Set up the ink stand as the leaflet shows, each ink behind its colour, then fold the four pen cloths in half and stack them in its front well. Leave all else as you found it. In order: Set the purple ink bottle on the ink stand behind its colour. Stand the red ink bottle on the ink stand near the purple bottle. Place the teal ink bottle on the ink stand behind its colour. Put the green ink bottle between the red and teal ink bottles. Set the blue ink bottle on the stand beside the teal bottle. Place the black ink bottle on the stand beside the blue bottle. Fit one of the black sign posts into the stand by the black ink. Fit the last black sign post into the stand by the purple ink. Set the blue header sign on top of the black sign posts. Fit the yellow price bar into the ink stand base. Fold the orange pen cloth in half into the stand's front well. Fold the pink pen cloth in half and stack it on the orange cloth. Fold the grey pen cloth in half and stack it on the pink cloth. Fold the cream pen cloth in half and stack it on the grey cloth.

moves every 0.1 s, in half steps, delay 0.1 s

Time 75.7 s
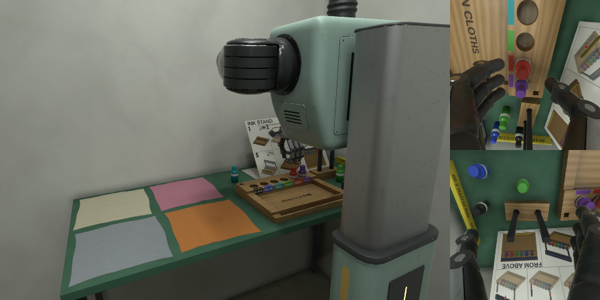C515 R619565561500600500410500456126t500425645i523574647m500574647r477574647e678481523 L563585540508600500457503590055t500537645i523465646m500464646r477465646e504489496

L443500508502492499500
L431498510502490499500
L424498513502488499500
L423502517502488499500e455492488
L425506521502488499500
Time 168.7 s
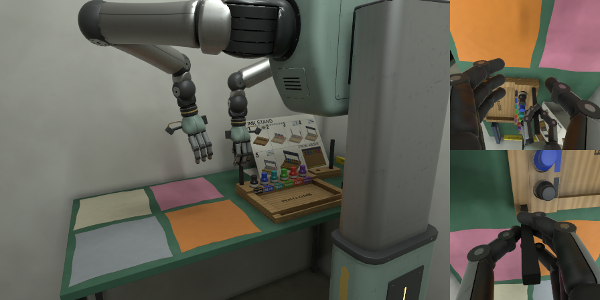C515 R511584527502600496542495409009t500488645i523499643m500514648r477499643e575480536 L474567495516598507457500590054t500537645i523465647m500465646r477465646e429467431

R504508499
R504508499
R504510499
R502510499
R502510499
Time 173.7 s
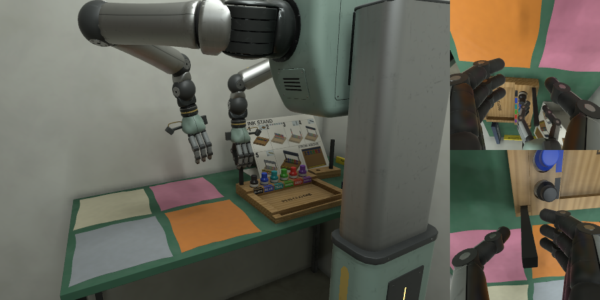C515 R511584527502600496542495409040t500470645i523528646m500528647r477528647e575481536 L474567495516598507457500590054t500537645i523465647m500465646r477465646e429468431

R503446501
R501444502
R502448499e499452496
R502456499e498448494
R502466499e498462494
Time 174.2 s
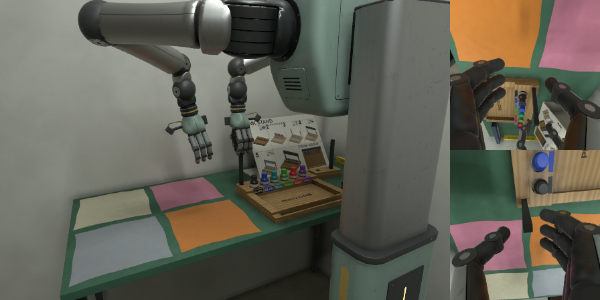C515 R510569527502600496542496409040t500470645i523528646m500528647r477528647e577470537 L474567495516598507457500590054t500537645i523465647m500465646r477465646e429467431

R502476499e501478497
R502484499e499490498
R504494499
hold
hold
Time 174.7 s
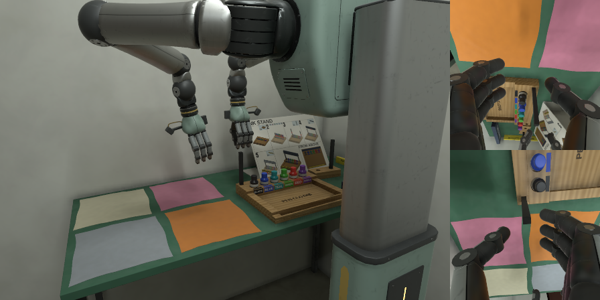C515 R510564527502600496542495409040t500470645i523528646m500528647r477528647e577465537 L474567495516598507457500590054t500537645i523465647m500465646r477465646e429468431

R514502503
R529502509
R544500516
R557498522500502500500
R569498526
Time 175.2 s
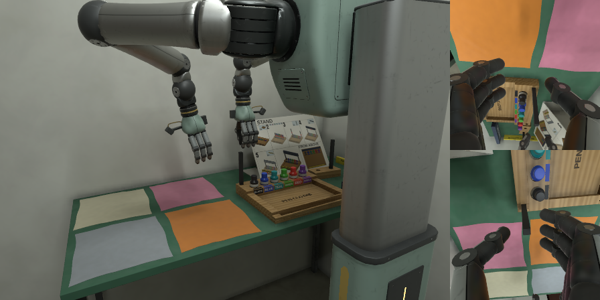C515 R517564530502600496542495409040t500470645i523528646m500528647r477528647e582464539 L474567495516598507457500590054t500537645i523465647m500465646r477465646e429468431

R578500527
R578500529500502500500
R578498529
R578498529
R578500529502502499500e571488508
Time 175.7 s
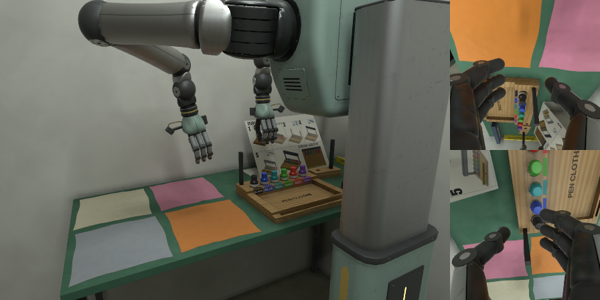C515 R538564538502600496541496409040t500470645i523528646m500528647r477528647e602463545 L474567495516598507457500590054t500537645i523465647m500465646r477465646e429468431

R578500529e574486505
R578498529500502500500e573492501
R578500529e574496499
R579500531500502500500e573498495
R579504531e569498492
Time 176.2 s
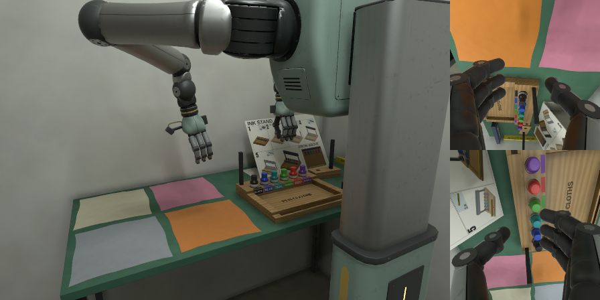C515 R559563547501600496539496408040t500470645i523528646m500528647r477528647e623461547 L474567495516598507457500590054t500537645i523465647m500465646r477465646e429468431

R577506532500502500500
R575504532
R575504532502502499500
R575506532
R575506532499502498500
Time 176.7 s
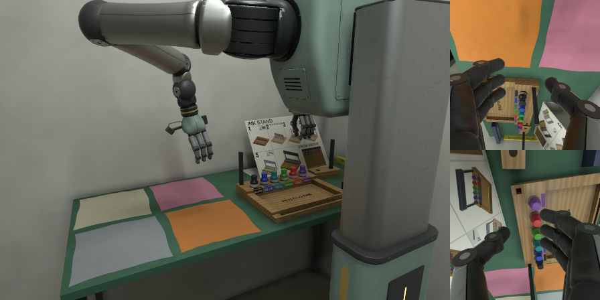C515 R580564556501600497537497407040t500470645i523528646m500528647r477528647e642461543 L474567495516598507457500590054t500537645i523465647m500465646r477465646e429468431

R575506532e555500480
R575506532502502499500e548498479
R575506532
R575504532502502499500
R575506532
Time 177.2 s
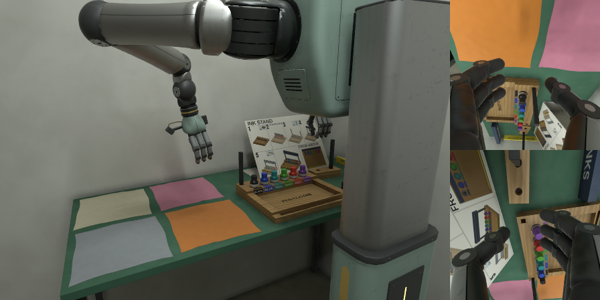C515 R602566566502600497536497407040t500470645i523528646m500528647r477528647e658463538 L474567495516598507457500590054t500537645i523465647m500465646r477465646e429468431

R573508531500502500500
R563508528
R550510522
R535510515
R522508509
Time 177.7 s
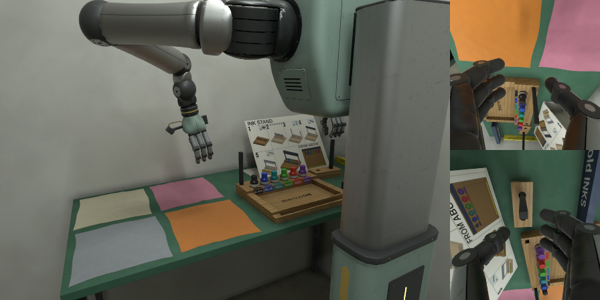C515 R619568574501600497535496406040t500470645i523528646m500528647r477528647e667466532 L474567495516598507457500590054t500537645i523465647m500465646r477465646e429468431

R512504504
hold
hold
hold
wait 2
R497500497
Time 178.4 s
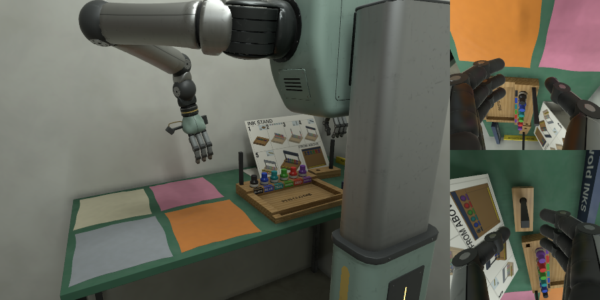C515 R621568575502600497535496406040t500470645i523528646m500528647r477528647e668466532 L474567495516598507457500590054t500537645i523465647m500465646r477465646e429468431

hold
hold
hold
R499508498500502500500
R499518498500506500500
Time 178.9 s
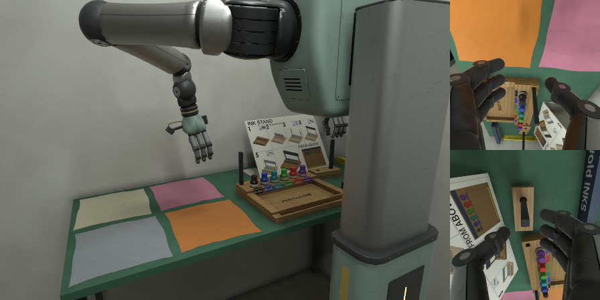C515 R620568575502600497535497406040t500470645i523528646m500528647r477528647e668466532 L474567495516598507457500590054t500537645i523465647m500465646r477465646e429468431

R500528500500506500500
R500538500498504501500
R499546498e491522510
R499550498e492532507
R501552497e496532506
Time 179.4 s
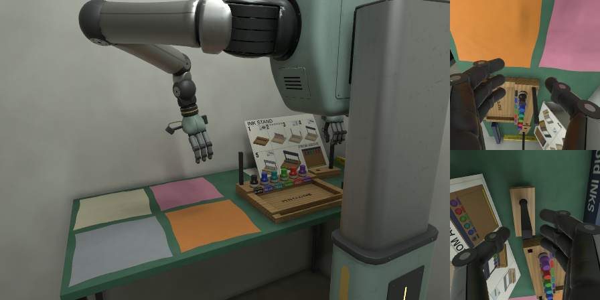C515 R620578575501600496531495405040t500470645i523528646m500528647r477528647e666470534 L474567496516598507457500590054t500537645i523465647m500465646r477465646e429467431

R501550497e494532506
R500542500e491518510
R501540496
R501526497
R501518497
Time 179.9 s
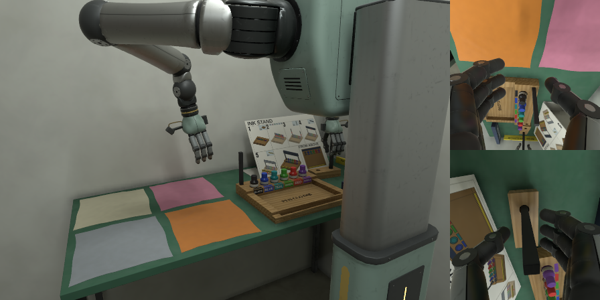C515 R620590575501600496531495405040t500470645i523528646m500528647r477528647e664477536 L474567495516598507457500590054t500537645i523465647m500465646r477465646e429468431

hold
hold
hold
Rt500504500i500497500m500496500r500496500
Rt500505500i500495500m500495500r500495500
Rt500505500m500495500r500495500
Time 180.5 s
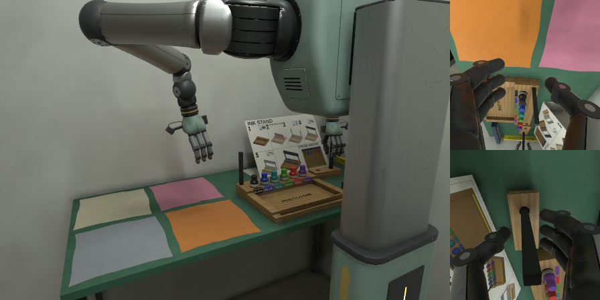C515 R620591575501600496531496405038t500471645i523527646m500527647r477527647e663478536 L474567495516598507457500590054t500537645i523465647m500465646r477465646e429468431

Rt500505500i500496500m500495500r500495500
Rt500505500i500496500m500495500r500495500
Rt500505500i500496500m500495500r500495500
Rt500505500i500496500m500495500r500495500
Rt500505500i500496500m500495500r500495500
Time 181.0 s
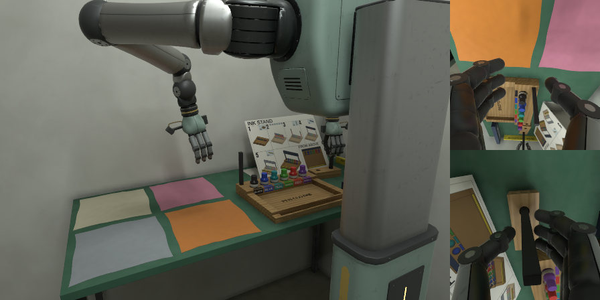C515 R620591575501600496531496405024t500478645i523521646m500520647r477519647e663478536 L474567495516598507457500590054t500537645i523465647m500465646r477465646e429468431

Rt500505500i500496500m500495500r500495500
Rt500505500i500496500m500495500r500495500
Rt500505500i500496500m500495500r500494500
Rt500505500i500496500m500495500r500494500
Rt500501500i500496500m500499500r500494500
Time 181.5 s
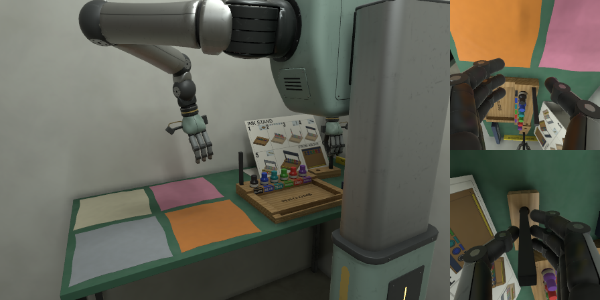C515 R620591575501600496531496405012t500484645i523515646m500514647r477512647e663478536 L474567495516598507457500590054t500537645i523465647m500465646r477465646e429468431

Ri500496501r500494500
Rt500499499i500496500m500500499r500494499
Ri500495500
Ri500494500
Ri500495500r500499500
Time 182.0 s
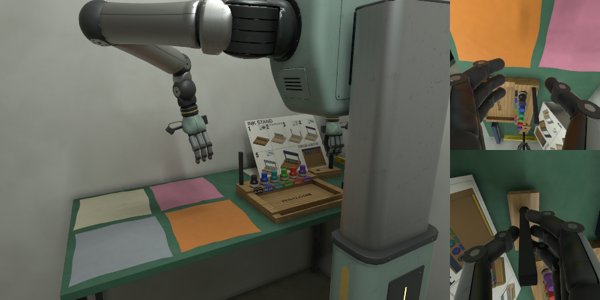C515 R620591575501600496531496405013t500484645i523510647m500514647r477505646e663478536 L474567495516598507457500590054t500537645i523465647m500465646r477465646e429468431

Ri500500499r500501500
Rt500505498i500499498m500497499r500498499
Rt500510496i500497498m500494498r500496498
Rt500513495i500495498m500493497r500494497
Rt500511496m500492497
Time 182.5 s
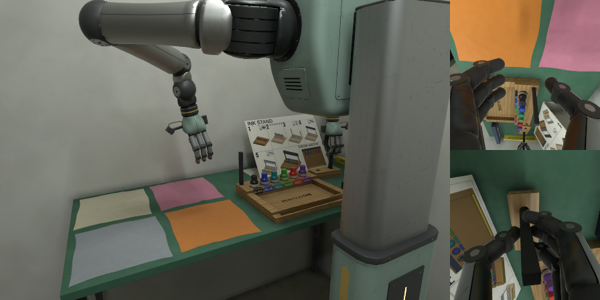C515 R620591575501600496531496405010t500486644i523506645m500514647r477502645e663478536 L474567495516598507457500590054t500537645i523465647m500465646r477465646e429468431

Rt500509497m500491497r500497499
Rt500507497m500489496
hold
Ri500499500
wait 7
R499494498
R499484498
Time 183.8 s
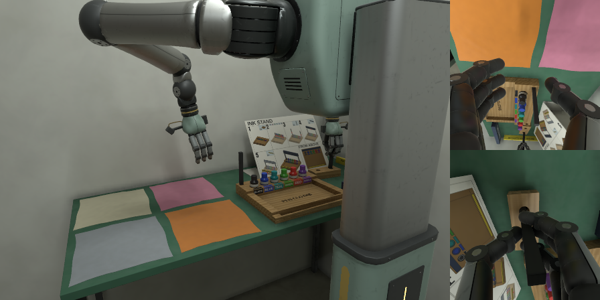C515 R620591575501600496531496405009t500488643i523502644m500515647r477498644e663478536 L474567495516598507457500590054t500537645i523465647m500465646r477465646e429468431

R499474498
R501464497
R501456497500502500500
R499452498
R490454495t500507498m500488496r500499500
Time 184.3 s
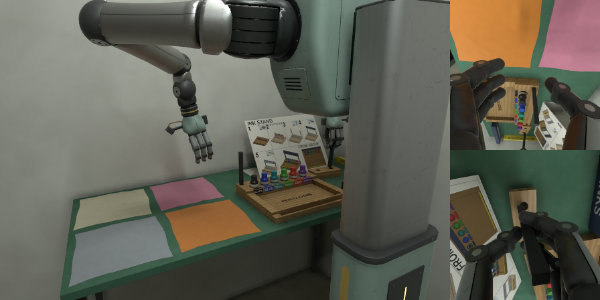C515 R620582575501600496530496405009t500489643i523502644m500515647r477498644e666475534 L474567495516598507457500590054t500537645i523465647m500465646r477465646e429468431

R478462491500498500500
R465478485500496500500
R457490481499494498500
R452496479499494498500i500499500m500486495r500499500
R450498480500496500500e472488516
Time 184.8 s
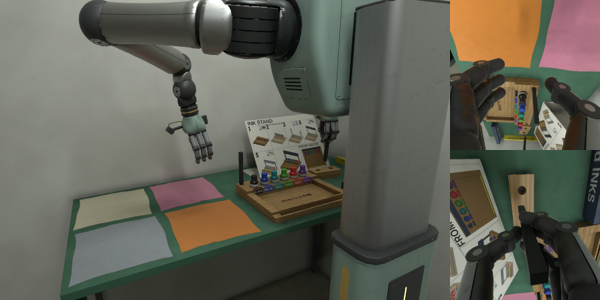C515 R612574572502600496534495406009t500489644i523502644m500515647r477498644e664472535 L474567495516598507457500590054t500537645i523465647m500465646r477465646e429468431

R450498480500496500500e472490516
R451496482500494500500e474496516
R452498479500494500500e469500515
R453498481501496502500e467496514
R453498481500496500500
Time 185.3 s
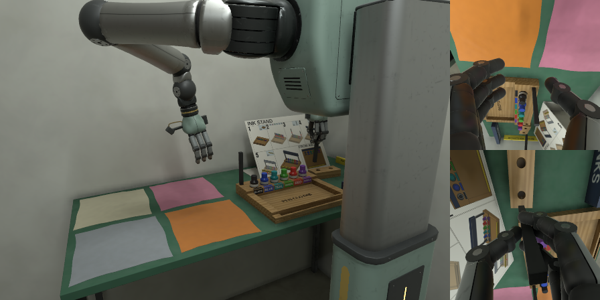C515 R598574567502600496538496408009t500488644i523501644m500515647r477497644e656471540 L474567495516598507457500590054t500537645i523465647m500465646r477465646e429467431

R452496479500494500500
R454502478
R457510481501496502500
R469518484
R480524486
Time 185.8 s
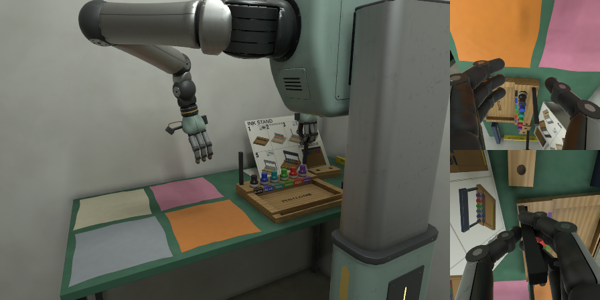C515 R585574562502600496542496409009t500488644i523501644m500515647r477497644e647471543 L474567495516598507457500590054t500537645i523465647m500465646r477465646e429468431

R488522490
R494514494
R497508497
hold
hold
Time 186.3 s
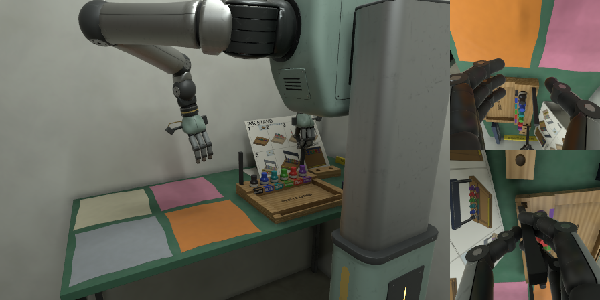C515 R583578561502600496542496409009t500488644i523501644m500515647r477497644e644473544 L474567495516598507457500590054t500537645i523465647m500465646r477465646e429468431

hold
hold
hold
R504500499
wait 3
R501504497499500496500
R499506498496500495500
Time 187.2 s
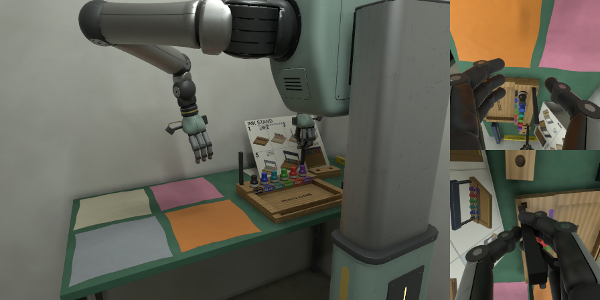C515 R583578561502600496542496409009t500488644i523501644m500515647r477497644e644473544 L474567495516598507457500590054t500537645i523465647m500465646r477465646e429468431

R497508499494500496500
R499508498496500495500
R501508497496498495500
R501508497496498495500
hold
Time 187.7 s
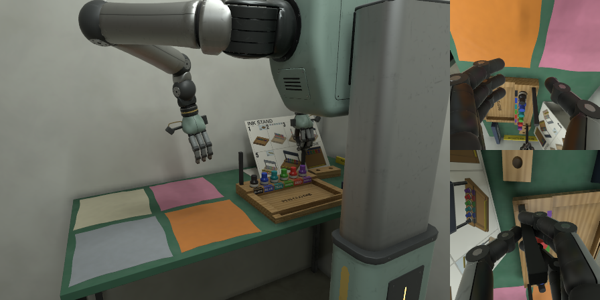C515 R583580560506599492542490410009t500488644i523501644m500515647r477497644e639474546 L474567495516598507457500590054t500537645i523465647m500465646r477465646e429468431

hold
hold
R499502498
R497504499
R498508501
R500510500
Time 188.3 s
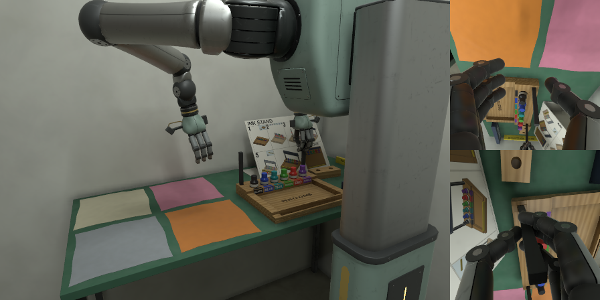C515 R583581560508599491542489410009t500488644i523501644m500515647r477497644e638475546 L474567495516598507457500590054t500537645i523465647m500465646r477465646e429468431

R499510498
R501508497i500499500m500485494
R501508497
R501510497
R501510497
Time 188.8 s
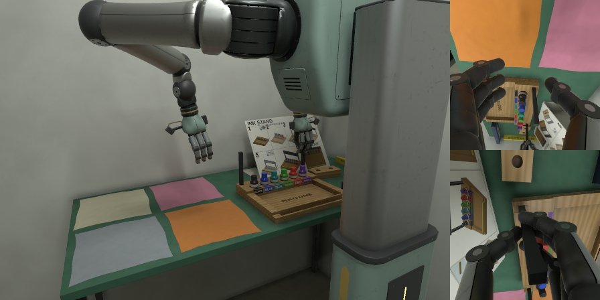C515 R582583561508599492542489410009t500488644i523500644m500515647r477497644e637476546 L474567495516598507457500590054t500537645i523465647m500465646r477465646e429468431

R502510499
R502510499
R501508497
R499508498
R499510498
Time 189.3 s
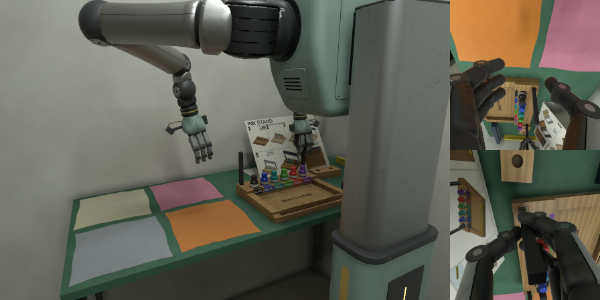C515 R582586561508599491542489410009t500488644i523500644m500515647r477497644e636477546 L474567495516598507457500590054t500537645i523465647m500465646r477465646e429468431

R501510497
R501510497
R502510499
R502510499
R501508497
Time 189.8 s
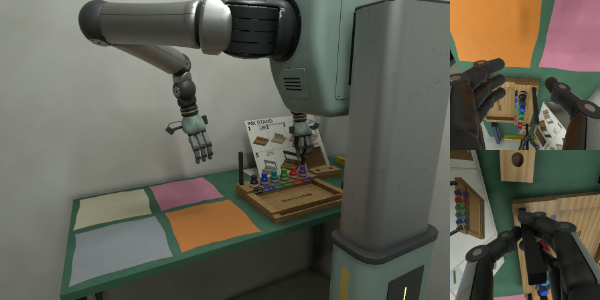C515 R582588561508599491542489410009t500488644i523500644m500515647r477497644e636478546 L474567495516598507457500590054t500537645i523465647m500465646r477465646e429468431

R501508497
R501506497
hold
R500502500
hold
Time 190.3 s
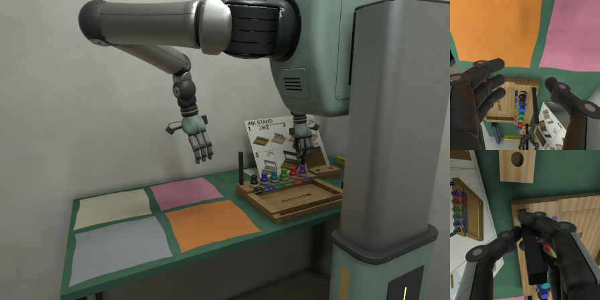C515 R582590560508599491542489410009t500488644i523500644m500515647r477497644e635479547 L474567495516598507457500590054t500537645i523465647m500465646r477465646e429468431

R501502497
Rt500504499m500492497
Rt500500501m500499500
Rt500499500i500501500m500501500r500501500
hold
Rt500499499i500502500m500501499r500502500
Rt500499499i500502500r500502500
Rt500494500i500506501m500505500r500506501
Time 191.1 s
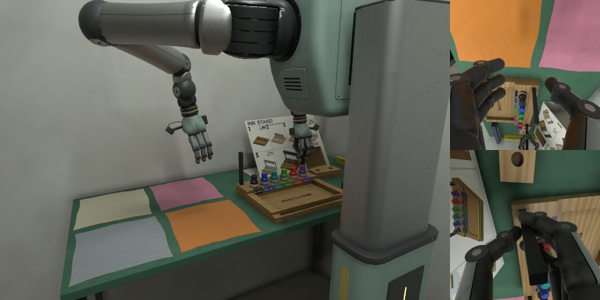C515 R582590561508599491542489410012t500487644i523501644m500517647r477498644e635479547 L474567495516598507457500590054t500537645i523465647m500465646r477465646e429468431

Rt500490500i500515502m500508500r500515502
Rt500488501i500519502m500510500r500519502
Rt500487501i500520502m500510500r500520502
Rt500487501i500517501m500511500r500520502
Rt500489500i500513501r500516501
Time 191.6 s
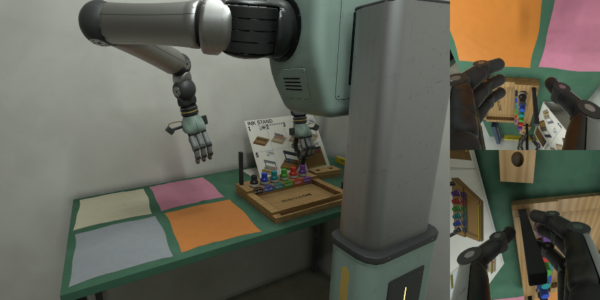C515 R582590561508599491542489410032t500476645i523518646m500526647r477515646e635479547 L474567495516598507457500590054t500537645i523465647m500465646r477465646e429468431

Rt500494500i500508500m500505500
Rt500498500m500501500
Rm500499500
Rm500498500
hold
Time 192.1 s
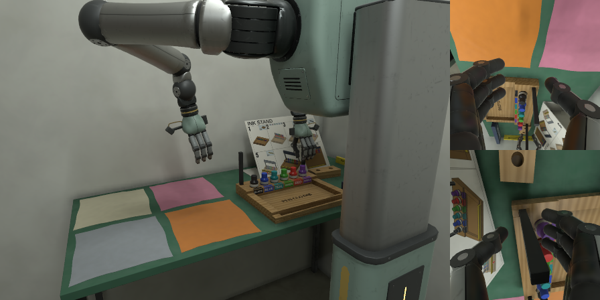C515 R582590561508599491542489410048t500467645i523531647m500533647r477531647e635479547 L474567495516598507457500590054t500537645i523465647m500465646r477465646e429468431

hold
hold
hold
hold
hold
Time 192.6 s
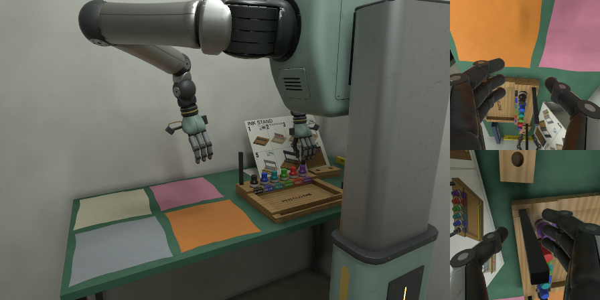C515 R582590561508599491542489410047t500467645i523531647m500532647r477531647e635479547 L474567495516598507457500590054t500537645i523465647m500465646r477465646e429468431

hold
hold
hold
hold
R500496500
R500488500
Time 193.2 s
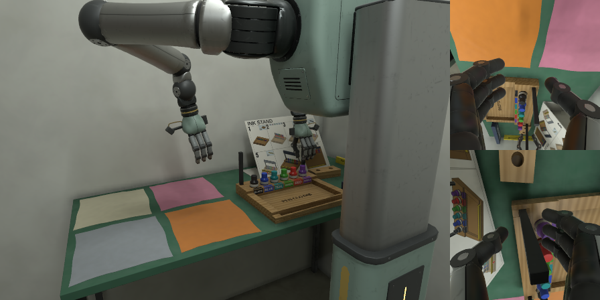C515 R582590561508599491542489410047t500467645i523531647m500532647r477531647e635479547 L474567495516598507457500590054t500537645i523465647m500465646r477465646e429468431

R502478499e503482501
R502468499e504474501
R500458500
R500450500
R500446500
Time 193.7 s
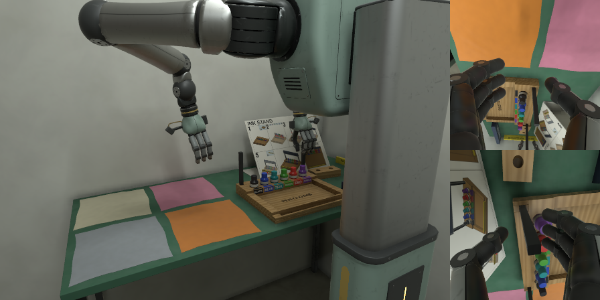C515 R582581561508599492542489410047t500467645i523531647m500532647r477531647e637475546 L474567495516598507457500590054t500537645i523465647m500465646r477465646e429467431

R500446500
R500450500e505466496
R500460500e499460496
R500470500e497468497
R502478499e495478498
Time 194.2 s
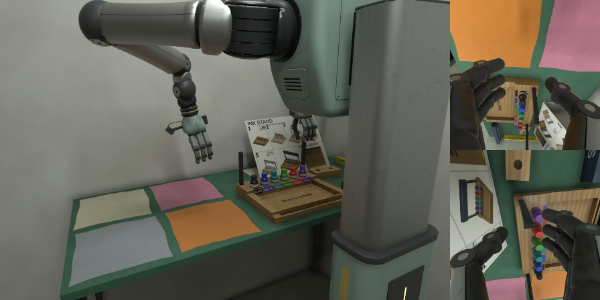C515 R582567561507599492542489410047t500467645i523531647m500532647r477531647e639466545 L474567495516598507457500590054t500537645i523465647m500465646r477465646e429468431

R502488499e497490499
hold
R501500497
hold
hold
R513502495
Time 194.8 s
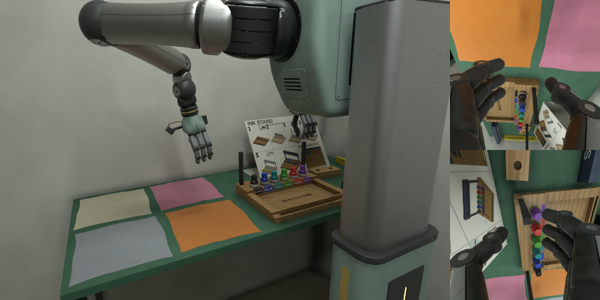C515 R582565561508599491542489410047t500467645i523531647m500532647r477531647e639463545 L474567495516598507457500590054t500537645i523465647m500465646r477465646e429468431

R528502490
R545504484501500502500
R558504479
R572506474503502501500
R578510470503502501500
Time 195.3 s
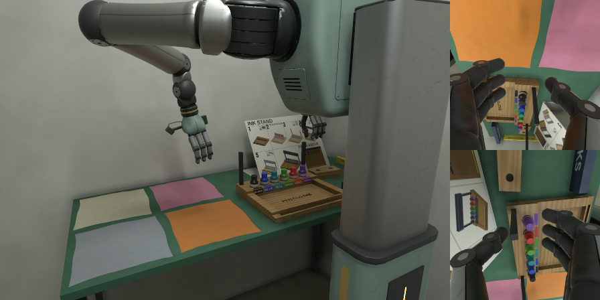C515 R593565558507599492542490410047t500467645i523531647m500532647r477531647e648464542 L474567495516598507457500590054t500537645i523465647m500465646r477465646e429468431

R578520468501500502500
R576530469501500502500
R574536469501500502500
R574536469503500501500
R575536467503502501500
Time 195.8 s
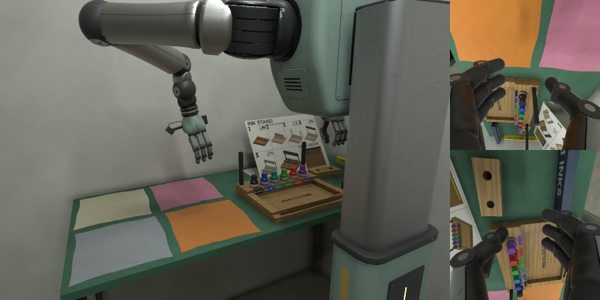C515 R614572550505600493542492409047t500467645i523531647m500532647r477531647e670469531 L474567495516598507457500590054t500537645i523465647m500465646r477465646e429468431

R573536467501502504500
R573538467
R572538470503500501500
R572536470503500501500
R571536468503500501500
